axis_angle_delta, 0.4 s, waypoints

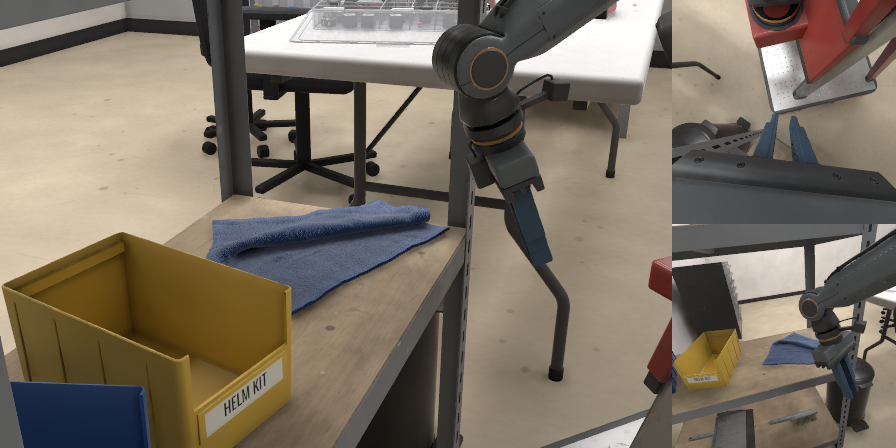R 233 327 593, -6 -39 -92, -93 35 -9, 22. Camera -504 953 1039, 83 -38 -40, -42 -91 -1

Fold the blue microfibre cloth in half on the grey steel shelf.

position: 5.4 7.3 2.7; rotation: -0.50 0.64 0.59 28.8
